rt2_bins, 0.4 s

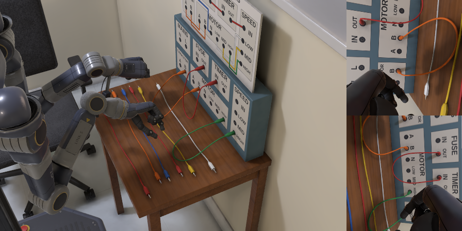R 469 -111 106, 39 -56 -73, 87 48 10, 11, tips 15 28 125, 15 65 126, 6 44 74, -10 40 66, -21 39 59. L 527 199 89, 38 57 -73, -88 47 -10, 11, tips 15 -28 124, 16 -66 126, 6 -44 74, -10 -40 66, -21 -39 59. Base. Camera 137 -1064 1120, 27 67 -69, 91 -41 -3

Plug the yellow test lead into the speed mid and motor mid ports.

0 143 74 114 121 138 70 225 128 128 128 128 128 128 128 128 128 128 128 128 128 128 128 127 133 117 134 138 186 225 128 128 128 128 128 128 128 128 128 128 128 128 128 128 128 128 128 128
